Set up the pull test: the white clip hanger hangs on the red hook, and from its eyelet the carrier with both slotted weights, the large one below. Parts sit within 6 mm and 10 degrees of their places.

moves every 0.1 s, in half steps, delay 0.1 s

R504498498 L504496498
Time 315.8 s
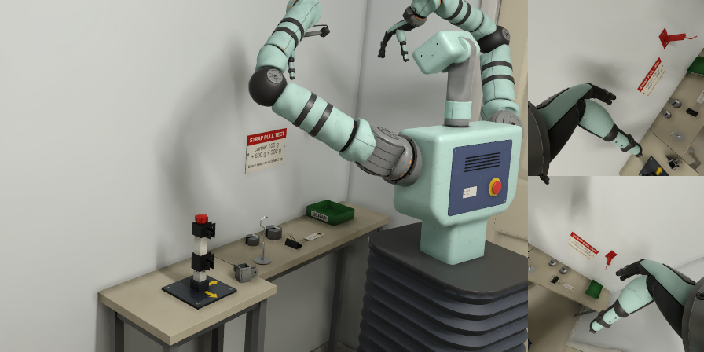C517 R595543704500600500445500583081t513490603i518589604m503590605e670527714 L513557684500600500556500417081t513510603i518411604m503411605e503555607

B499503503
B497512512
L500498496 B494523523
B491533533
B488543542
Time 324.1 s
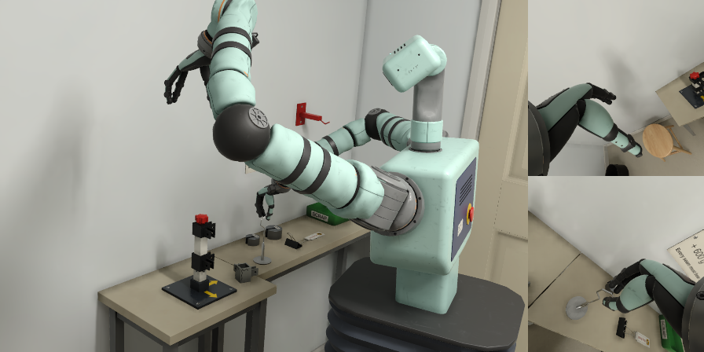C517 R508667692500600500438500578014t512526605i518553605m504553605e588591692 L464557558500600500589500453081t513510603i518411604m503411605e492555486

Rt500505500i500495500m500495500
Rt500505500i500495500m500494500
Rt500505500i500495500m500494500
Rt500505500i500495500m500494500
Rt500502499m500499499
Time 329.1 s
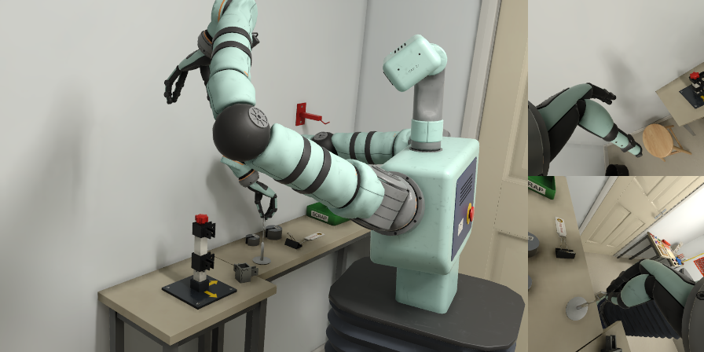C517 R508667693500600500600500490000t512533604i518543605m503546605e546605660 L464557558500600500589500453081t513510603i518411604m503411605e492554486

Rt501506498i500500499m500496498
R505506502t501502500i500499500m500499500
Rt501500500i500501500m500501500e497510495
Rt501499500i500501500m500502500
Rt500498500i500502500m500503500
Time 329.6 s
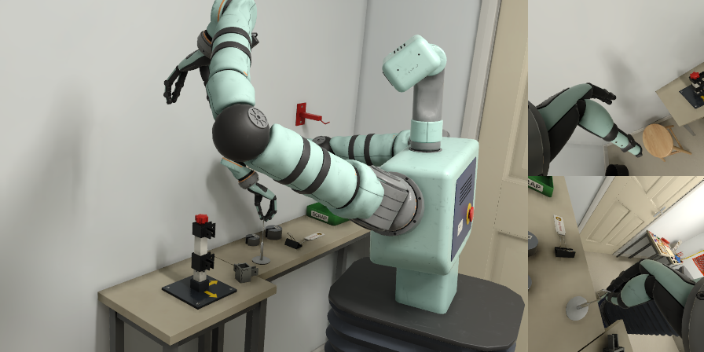C517 R508669693500600500599500490001t512532604i518545605m503547605e546606660 L464557558500600500588500453081t513510603i518411604m503411605e492555486

Rt500497500i500503500m500503500
Rt500494500i500507500m500506500
R507496496t500493500i500509500m500507500
Rt500494500
hold
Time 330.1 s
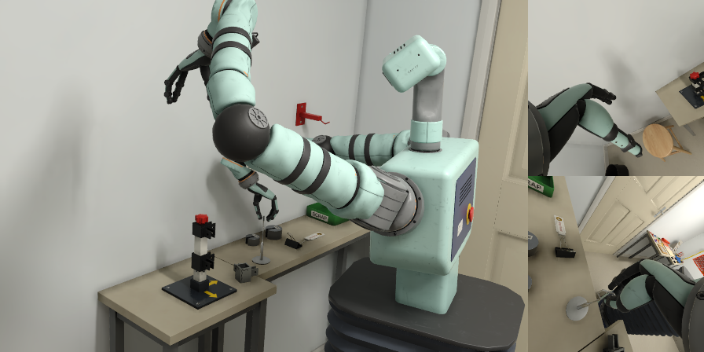C517 R508669693500600500600500490016t512525604i518553605m503555605e546606660 L464557558500600500589500453081t513510603i518411604m503411605e492555486

Ri500502501
hold
hold
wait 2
R507492496
R507486496
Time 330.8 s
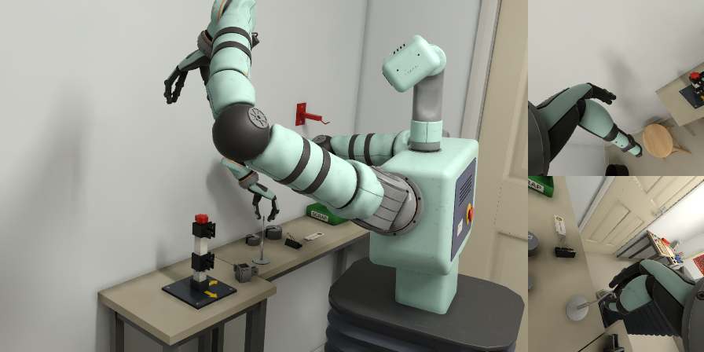C517 R508668693500600500600500490019t512524604i518555606m503556605e547605662 L464557558500600500589500453081t513510603i518411604m503411605e492555486

R508474498
R510464497
R512458501
R513460507500496500500t501497500i500502500m500502500
R520474521504488500500t501491500i500508500m500508500
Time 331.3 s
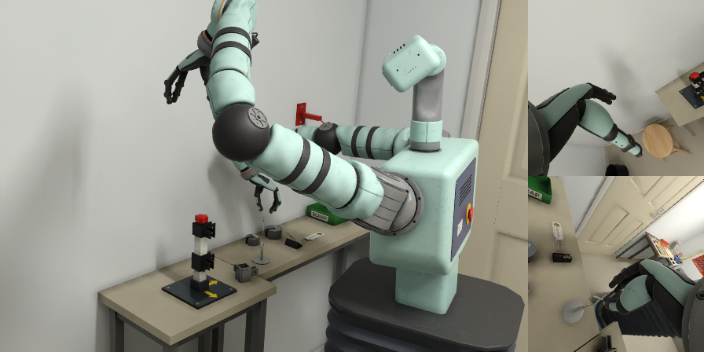C517 R509660694500600500600500492020t512523604i518556606m503556605e551596669 L464557558500600500589500453081t513510603i518411604m503411605e492555486

R531494538511482499500t500486500i500513500m500513500
R539510554513476500500t500483500i500516500m500515500
R547518564512470501500t500482500i500517500m500517500
R548520567512466501500t500484500i500514500m500517500
R547520565511466503500t500489500i500511500
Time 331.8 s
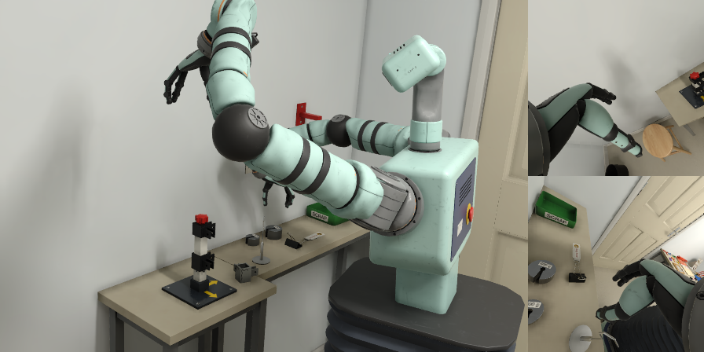C517 R521663711498599512598500520070t513498605i518580606m503581606e563594679 L464557558500600500589500453081t513510603i518411604m503411605e492555486

R547520561509466504500
R544516558508464503500t500498500
R542516555508464503500
R538516552508464503500
R535516550506464503500
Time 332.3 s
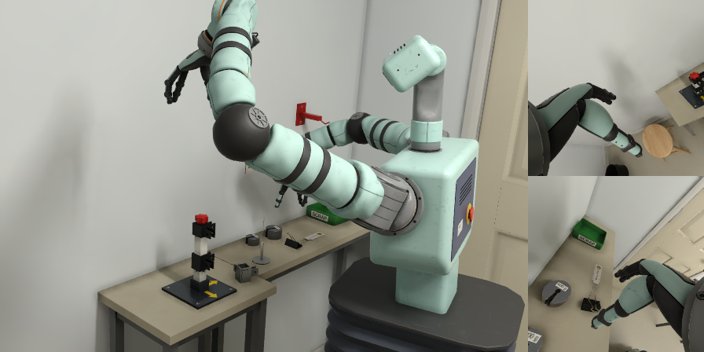C517 R531669726491598517587500549078t512494605i518585606m503585605e578593688 L464557558500600500589500453081t513510603i518411604m503411605e492555486

R533514546507466505500
R528514542507466505500
R527516538505464506500
R523516535505464506500
R519514533505466506500
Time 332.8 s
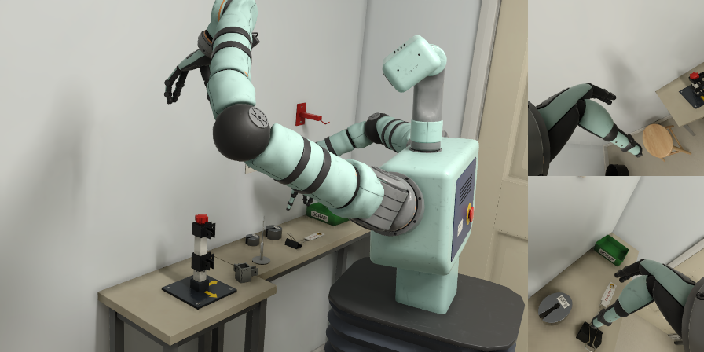C517 R538674739479596517563500578078t513494605i518584606m503585605e592594693 L464557558500600500589500453081t513510603i518411604m503411605e492555486

R515514528505466506500
R511514526505464509500
R507514521505464509500
R502514517505466509500
R498516514504466512500
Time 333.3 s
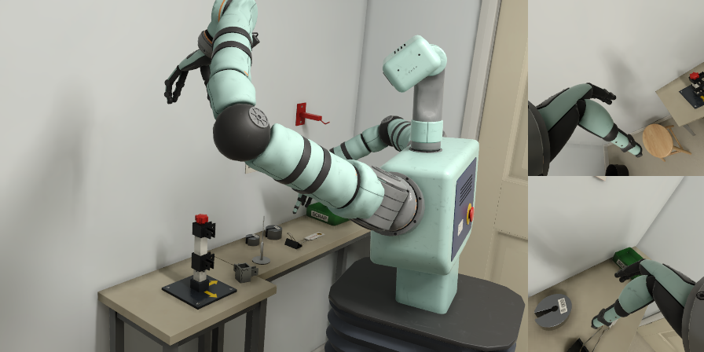C517 R539679745468594512536500593078t513494605i518584606m503585605e602596694 L464557558500600500589500453081t513510603i518411604m503411605e492555486

R497516511505466513500
R493514508505466513500
R488514504502468512500
R483514502500468513500
R478516498501468515500
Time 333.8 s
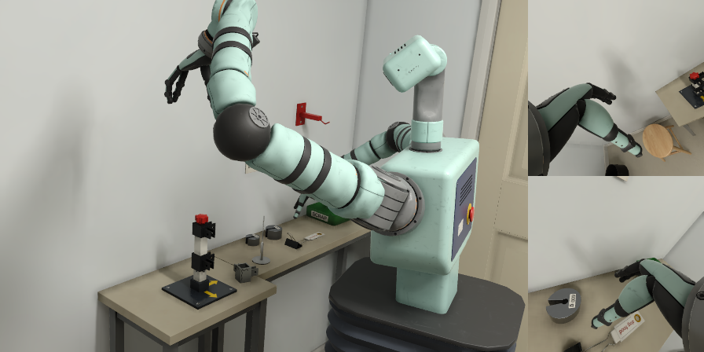C517 R536684747455589502505500600078t513494605i518584606m503585605e607601694 L464557558500600500589500453081t513510603i518411604m503411605e492555486

R477516494499470516500
R476514492499472516500
R474514489499474516500e496540493
R477510490498476514500e494538492
R483506493498484510500
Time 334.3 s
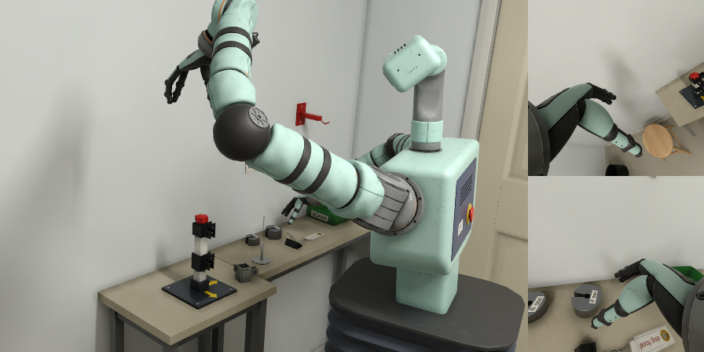C517 R528689745444582486477500597078t513494605i518584606m503585605e606610692 L464557559500600500589500453081t513510603i518411604m503411605e492555486

R490502494500492504500
hold
hold
R501498497
hold
R501496497
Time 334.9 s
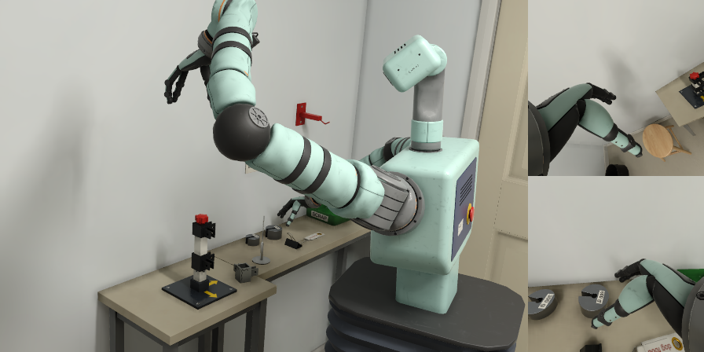C517 R527690744443581485475500597078t513494605i518584606m503585605e605612692 L464557558500600500589500453081t513510603i518411604m503411605e492555486

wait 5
R502496495
hold
hold
hold
R496500497
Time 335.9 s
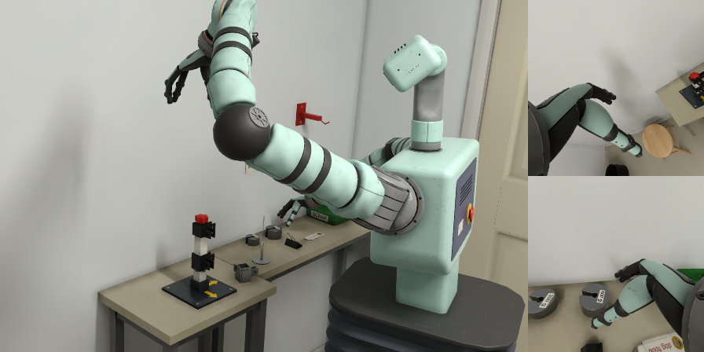C517 R527690744443581485475500597078t513494605i518584606m503585605e605612692 L464557558500600500589500453081t513510603i518411604m503411605e492555486

R494506497t500502500m500498500
R486516494499500503500i500498500m500497500
R480524492t500504500m500495500
R478526491t500504500i500498500m500495500
R480524492i500497499
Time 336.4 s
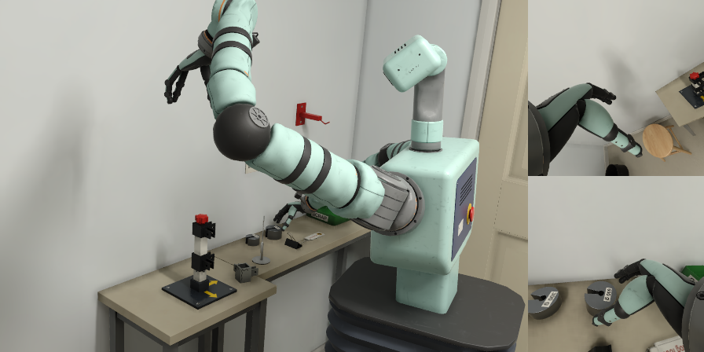C517 R522696743443580485475500597069t513499605i518582606m503579605e600617690 L464557559500600500589500453081t513510603i518411604m503411605e492555486

R485522492
R487518493i500498500
R491510496t500505501m500498500
R495504496t500500499i500499500m501500500
Rt500503500i500496500m500499500
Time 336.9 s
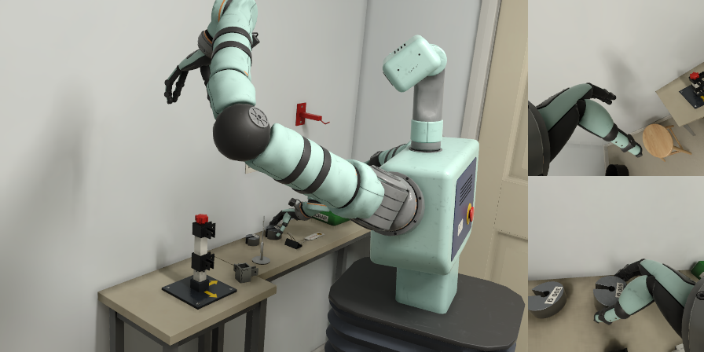C517 R519700742443580485475500597063t513502605i518578606m504578605e594622687 L464557558500600500589500453081t513510603i518411604m503411605e492555486

Rt500508500i500493500m500497500
Rt500498500i500501500m500501500
Rt500502500i500498500m500495500
Rt500502500i500497500m500495500
Rt500502500i500497500
Rt500502500i500497500m500501500
Rt500502500i500502500
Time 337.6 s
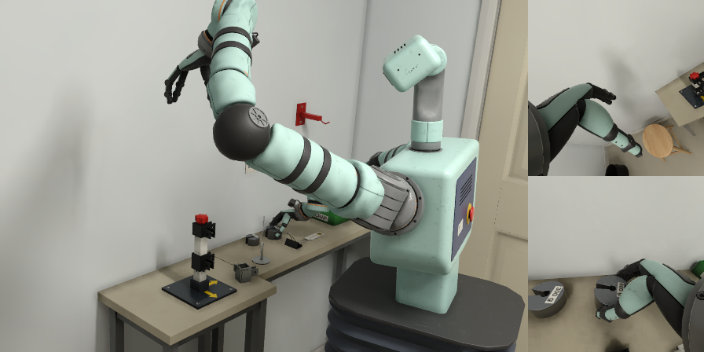C517 R519700742443580485475500597055t513506605i518573606m503574606e594622687 L464557559500600500589500453081t513510603i518411604m503411605e492555486

Rt500498500i500501500m500499500
Rt500509499i500494499m500495499
Rt501521497i500485499m500491499
Rt502529494i500481498m500489498
hold
Rt502530493i499479497m500486498
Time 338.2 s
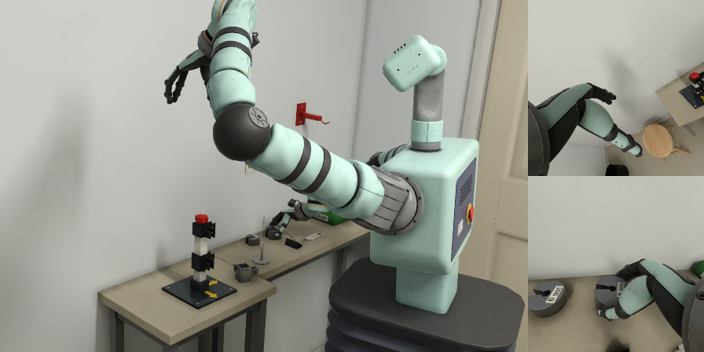C517 R519700742443580485475500597050t513509605i518570605m503572605e594622687 L464557558500600500589500453081t513510603i518411604m503411605e492555486

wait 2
Rm501487498
hold
R504494498
R502490499
R500478496500498500500
R499464489500494500500
R493452479503488501500
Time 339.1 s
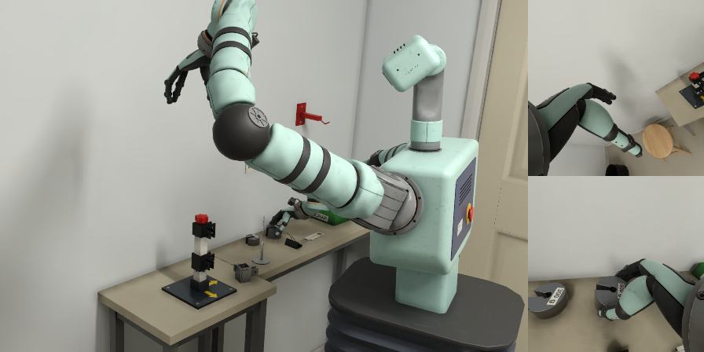C517 R518697742443581484473501596050t511509605i518570605m503572605e596619689 L464557559500600500589500453081t513510603i518411604m503411605e492555486

R487444462503480501500
R485448445500472500500
R486456433498466501500
R486464426498464501500t505531493
R490472424500462500500
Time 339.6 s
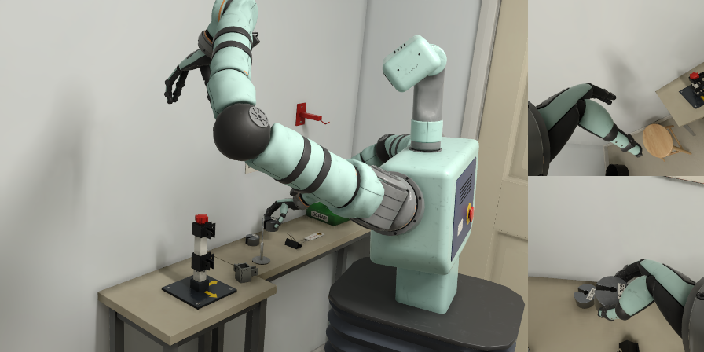C517 R514686725450581468446500584050t512509605i518570605m503572605e600607692 L464557559500600500589500453081t513510603i518411604m503411605e492555486

R493476422500462500500
R494478420498464501500
R495480426498468501500
R496484437500472500500e480474501
R500486453500480500500e485482501
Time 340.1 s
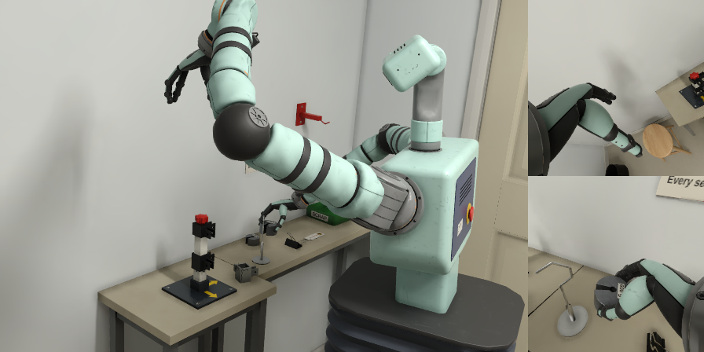C517 R512683707461581455424500566050t512509605i518570605m503572605e599600693 L464557559500600500589500453081t513510603i518411604m503411605e492555486

R500488473500488500500
R502492486
hold
hold
hold
R501494497
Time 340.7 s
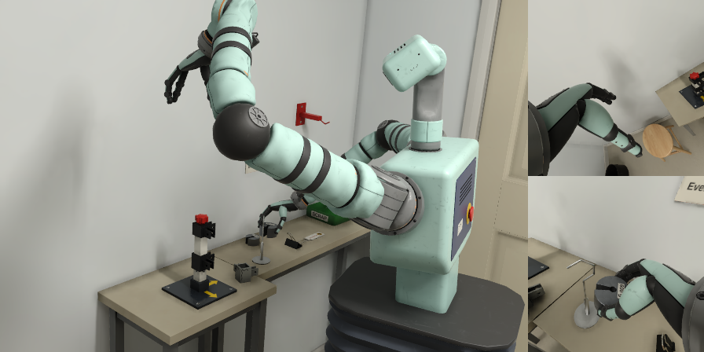C517 R512682703463580453421500561050t512509605i518570605m503572605e599599693 L464557559500600500589500453081t513510603i518411604m503411605e492555486

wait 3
R502492495
R500492491503500496500
R495492487504500495500
R492490480506500495500
R492490475506500495500
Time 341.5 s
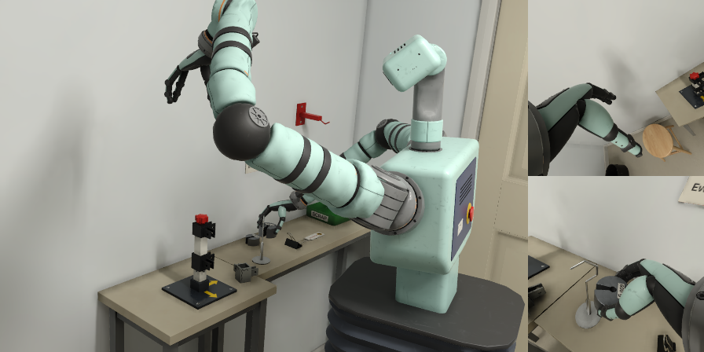C517 R511682701466583456421501562050t512509605i518570605m503572605e598597693 L464557559500600500589500453081t513510603i518411604m503411605e492555486

R492490472
R492492471502500499500
R492494472t505531493
R493496474
R495500478
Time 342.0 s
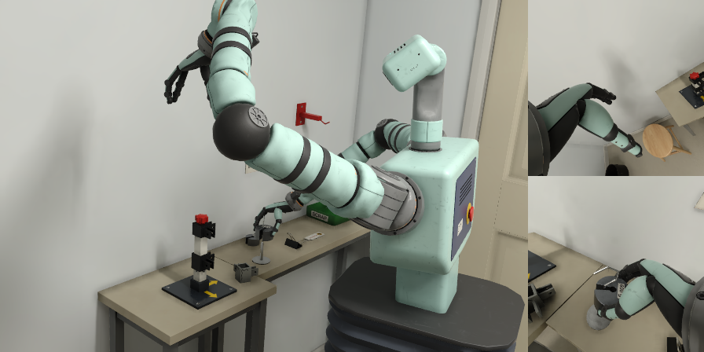C517 R509682695467584457421501562050t513509605i518570605m503571606e598599693 L464557559500600500589500453081t513510603i518411604m503411605e492555486

R497506486
R501512493
R503516496
R504520498
R502522499
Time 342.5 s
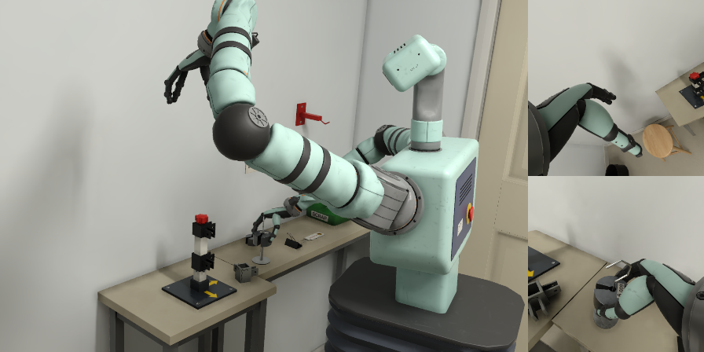C517 R508687692467584457421501562050t514508605i518570605m503571606e598604692 L464557559500600500589500453081t513510603i518411604m503411605e492555486

R502524499
R504526498
R501524497
R502522499
R504518498
